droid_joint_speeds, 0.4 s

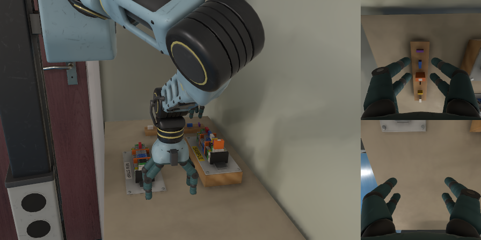R joints 66 70 -127 137 -146 62 -86, 207 -230 97, 0 0 -100, 99 -15 0, 92, tips 19 -54 131, 19 54 131, -19 54 131, -19 -53 131. L joints 76 43 -115 82 -96 55 -56, 477 252 82, -1 0 -100, -17 -99 1, 40, tips 18 28 131, 19 -28 132, -19 -28 131, -19 27 131. Torso joints 858. Base. Camera -5 -832 542, 34 86 -39, 94 -35 3

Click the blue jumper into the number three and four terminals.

[0.00, 0.00, 0.00, 0.00, 0.00, 0.00, 0.00, 0.18, 0.000, 0.000, 0.000, 0.000, 0.000, 0.000, 0.000, 0.000, 0.000, 0.000, 0.000, 0.000, -0.06, -0.05, 0.01, -0.10, 0.01, -0.04, -0.04, 0.65, 0.000, 0.000, 0.000, 0.000, 0.000, 0.000, 0.000, 0.000, 0.000, 0.000, 0.000, 0.000, 0.000, 0.000, 0.000, 0.000]
